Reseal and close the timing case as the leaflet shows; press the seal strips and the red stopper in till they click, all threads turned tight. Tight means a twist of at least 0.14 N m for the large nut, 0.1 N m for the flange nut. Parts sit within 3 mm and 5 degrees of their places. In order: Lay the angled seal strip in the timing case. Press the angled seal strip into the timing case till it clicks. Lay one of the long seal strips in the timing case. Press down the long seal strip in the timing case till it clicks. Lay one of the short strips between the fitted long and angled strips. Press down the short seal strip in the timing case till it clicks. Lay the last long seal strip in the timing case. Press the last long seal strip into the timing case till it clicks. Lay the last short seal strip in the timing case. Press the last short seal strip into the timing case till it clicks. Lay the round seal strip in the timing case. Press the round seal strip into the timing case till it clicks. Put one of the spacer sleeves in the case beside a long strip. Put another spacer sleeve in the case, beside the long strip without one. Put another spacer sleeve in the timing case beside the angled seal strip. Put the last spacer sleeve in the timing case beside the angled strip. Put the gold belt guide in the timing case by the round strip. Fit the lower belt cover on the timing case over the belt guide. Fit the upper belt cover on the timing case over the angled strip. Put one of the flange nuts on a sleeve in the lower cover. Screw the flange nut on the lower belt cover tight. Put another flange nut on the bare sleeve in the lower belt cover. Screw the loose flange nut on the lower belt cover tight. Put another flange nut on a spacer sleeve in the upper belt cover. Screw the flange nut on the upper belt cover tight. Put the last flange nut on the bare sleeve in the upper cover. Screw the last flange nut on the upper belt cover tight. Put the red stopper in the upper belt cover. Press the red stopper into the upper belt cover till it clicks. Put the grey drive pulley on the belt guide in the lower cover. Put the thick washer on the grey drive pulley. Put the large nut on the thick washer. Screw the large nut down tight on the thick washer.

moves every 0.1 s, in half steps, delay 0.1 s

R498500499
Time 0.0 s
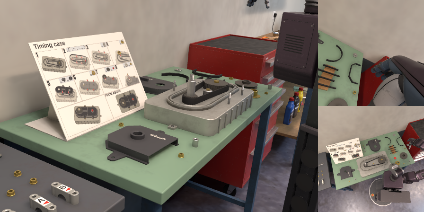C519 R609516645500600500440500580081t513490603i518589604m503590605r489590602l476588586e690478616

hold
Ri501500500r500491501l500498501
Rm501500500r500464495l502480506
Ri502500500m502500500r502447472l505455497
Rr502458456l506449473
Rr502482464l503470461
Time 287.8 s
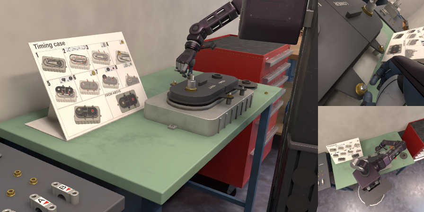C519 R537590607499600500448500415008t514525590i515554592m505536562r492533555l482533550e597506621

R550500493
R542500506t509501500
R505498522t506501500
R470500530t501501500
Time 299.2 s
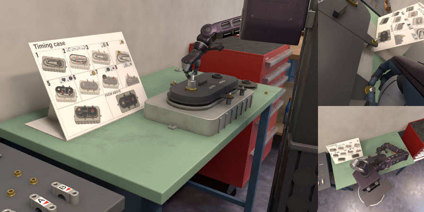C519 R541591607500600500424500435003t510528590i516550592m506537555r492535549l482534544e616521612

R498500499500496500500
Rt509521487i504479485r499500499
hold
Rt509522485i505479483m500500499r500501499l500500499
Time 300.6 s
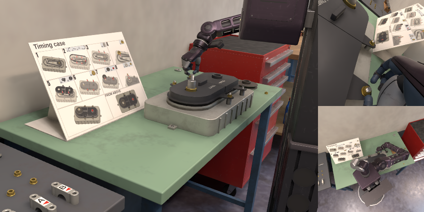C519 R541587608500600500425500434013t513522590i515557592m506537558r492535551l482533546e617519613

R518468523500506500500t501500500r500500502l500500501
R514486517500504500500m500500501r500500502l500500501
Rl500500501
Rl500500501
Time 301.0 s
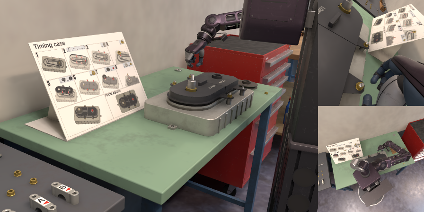C519 R544580612500600499422500437012t514522590i515557592m506537562r492534555l482534547e621518611

R498500499l501499503
hold
Rl500500501
B494498500
B484494500
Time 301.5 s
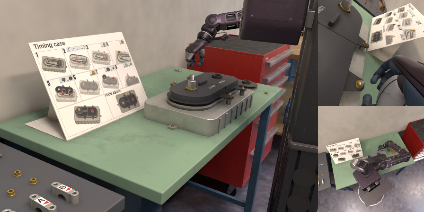C519 R544580613500600500422500438012t514522590i515557592m506537562r492534556l482533550e621518611

B471489500
B459485499
B449481499
B442478499
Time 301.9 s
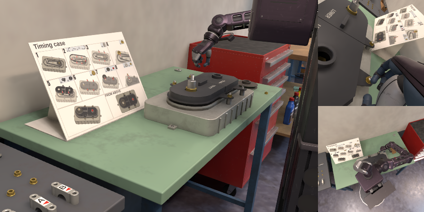C519 R554581613500600500422500438012t514522590i515557592m506537562r492534556l482533550e632518611

B438477499
B438477499
B440478499
R498498496 B446480500
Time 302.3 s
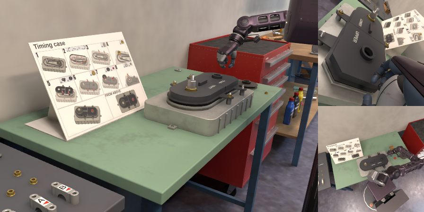C519 R581581616500600499422500438012t514522590i515557592m506537562r492534556l482533550e658518613

B453483500
B464487500
B476491499
hold
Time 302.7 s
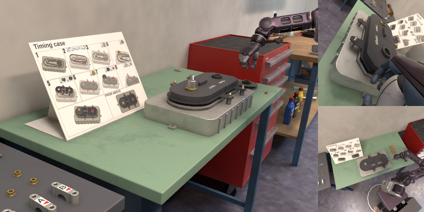C519 R603580617500600500421499438012t514522590i515557592m506537562r492534556l482533550e679518615

hold
hold
hold
hold
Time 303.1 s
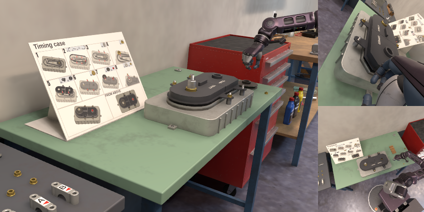C519 R605580617500600500421500438012t514522590i515557592m506537562r492534556l482533550e682518615

hold
hold
hold
hold
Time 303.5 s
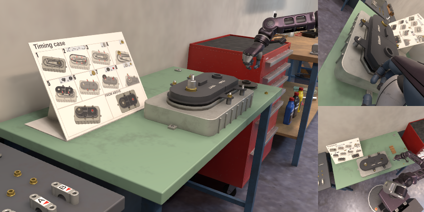C519 R605580617500600500421500438012t514522590i515557592m506537562r492534556l482533550e682518615

R515512513500504500500t500499500i500501500
R535526529500508500500
R558546546500514500500
R566560555500516500500
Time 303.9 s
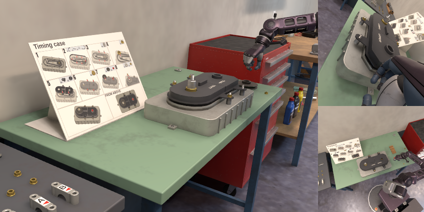C519 R608583619500600499420500440013t514522590i515557592m506537562r492534556l482533550e684520613

R571570559501518498500
R571572559501518498500
R568572556503518500500
R563568552503516500500
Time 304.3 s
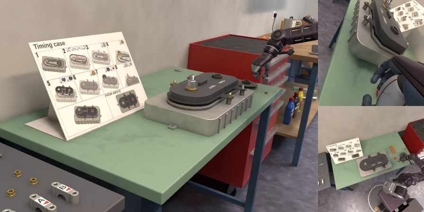C519 R621595630500600499414499449013t514522590i515557592m506537562r492534556l482533550e688526608

R550560539501514498500e489528491
R535546529501510498500
R517526514501506498500
hold
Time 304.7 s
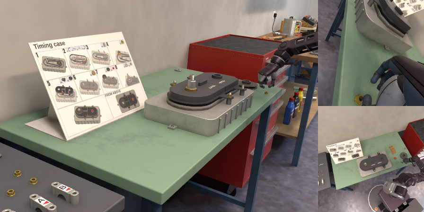C519 R631606639500600499410499457013t514522590i515557592m506537562r492534556l482533550e687532605

hold
R498500499
hold
hold
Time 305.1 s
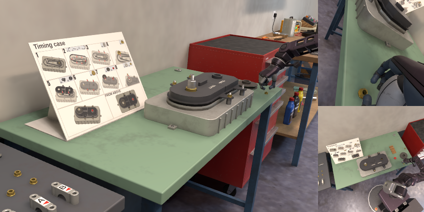C519 R632608640500600500409500458013t514522590i515557592m506537562r492534556l482533550e686533605

hold
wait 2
R496498499
R492498501
hold
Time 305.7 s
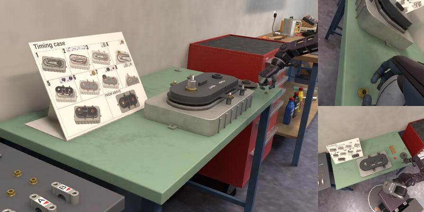C519 R632608640500600500409500458013t514522590i515557592m506537562r492534556l482533550e686533605

hold
hold
R503512497
R505522497500502500500
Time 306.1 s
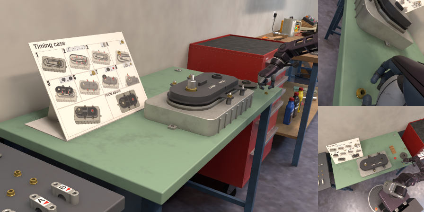C519 R631608640500600500409500458013t514522590i515557592m506537562r492534556l482533550e686533605

R505526497
R503520497
R500512497
hold
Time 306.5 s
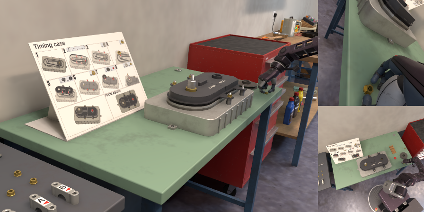C519 R632612640500600500409500459013t514522590i515557592m506537562r492534556l482533550e684536604

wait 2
R498500499t500505500i500495500
hold
Ri500495500
Ri501495500
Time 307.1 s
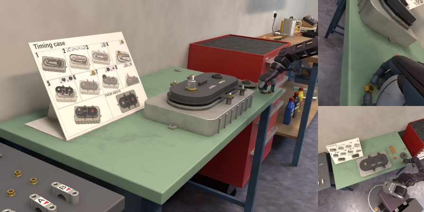C519 R632613640500600500409500459008t514525591i515554592m506537562r492534556l482533550e684536604

Ri501495500
Rt500497500i501495500
Rt500500499i500498499
Rt501504497i500497497m500500498r500500498l501500499
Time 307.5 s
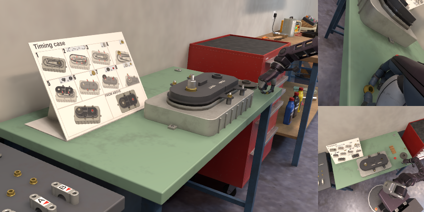C519 R632613640500600500409500459006t514525591i515549592m506537562r492534556l482533550e684536604

Rt501508497i501496497m500500497l501500498
Rt501506498i501495497r500500497
Rt500507498i501493497m500500497l500500498
R493490489500498500500i501492496r500500498l500500498
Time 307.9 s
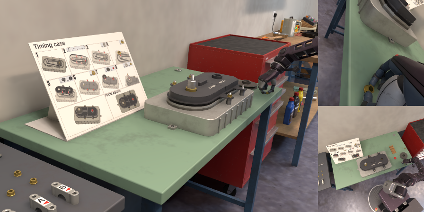C519 R632613640500600500409500459005t515526590i515550592m506537559r492534553l482533548e684536604

R484472476500492500500m500500497r500500498
R466454453500484500500t501507497r500500498l500501498
R447446430500476500500
R435446412500470500500m500500498r500500498l500501498e508466515
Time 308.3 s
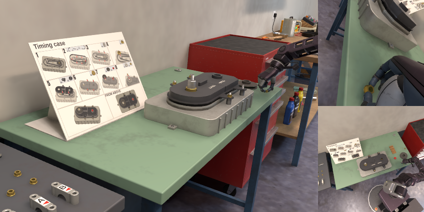C519 R630609636500600500411500455005t515526591i515550592m506537556r492534551l482533546e686534604

R429448404500468500500e498466522
R430450403500466500500e485470527
R430452403500468500500m500501498r500501498l500501499e474476531
R429454401497468500500
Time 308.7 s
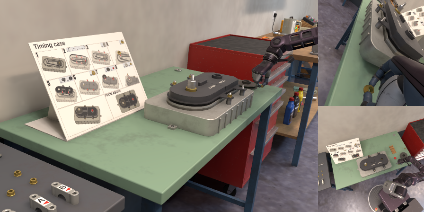C519 R617599619500600501421501438005t515526591i515550592m506537554r492534549l482534544e687527608

R427454403497468500500
R426456402497466500500
R426458402500466500500r499501499
R429462401500468500500
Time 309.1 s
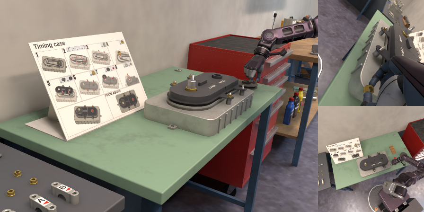C519 R604590601500600500436500423006t515526591i515550592m506538553r492535548l482535543e678524615

R429464404500470500500
R437474413499472502500
R449490434499478502500
R466502456500484500500
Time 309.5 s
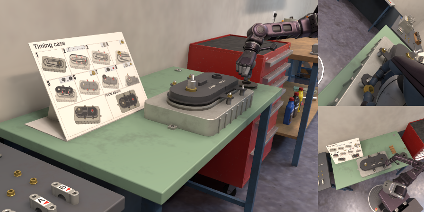C519 R592584584501600500453501412006t515526591i515550592m506538553r491535547l482535543e664531616

R484504479
hold
R500500497499500502500
hold
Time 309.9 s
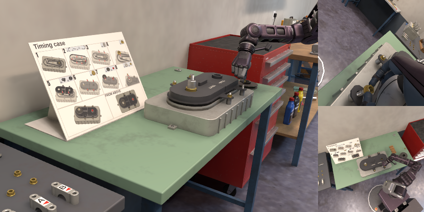C519 R587584578501600501459501409006t515526591i515550592m506538553r491535547l482535543e658536614

hold
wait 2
R501500498
hold
R501500498
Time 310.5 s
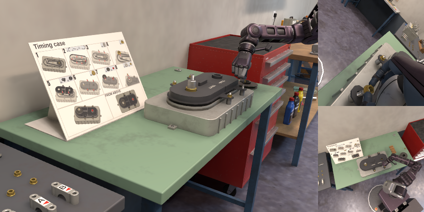C519 R588584578500600500459500409006t515526591i515550592m506538553r491535547l482535543e658536614

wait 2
R500502497
R500508497503502500500
R500512497
R500512497
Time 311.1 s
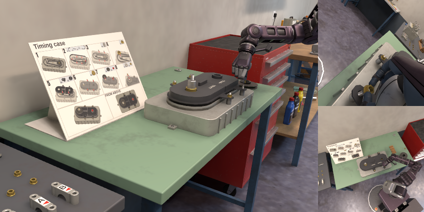C519 R588585578500600501459501409006t515526591i515550592m506538553r491535547l482535543e659537614

R500512497502500501500
R500512497
R498512499
R498512499
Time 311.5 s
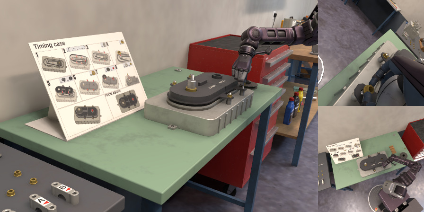C519 R588588578500600501459501409006t515526591i515550592m506538553r491535547l482535543e659538613

R498512499
R500512497
R500510497
Rt499507497r500501500
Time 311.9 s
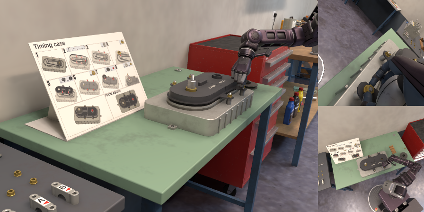C519 R588590578499600501459501409006t515525590i515549592m506538553r491535547l482535543e659539613

R498498499
hold
hold
hold
hold
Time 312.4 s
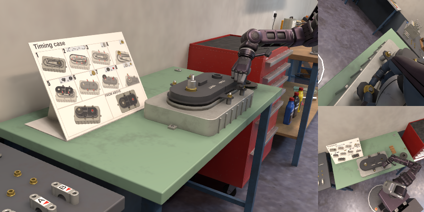C519 R588590578500600502459501409006t514525591i515549592m506538553r491536547l482535543e659539613

R498500499
Rt500504498i501496498
Rt499500500i500499500
Rt500498500i500502500
hold
Rt500498500
Rt500501500i499503500m500499503r500500501l500500501
R492498501m500500505r500500503l500498504
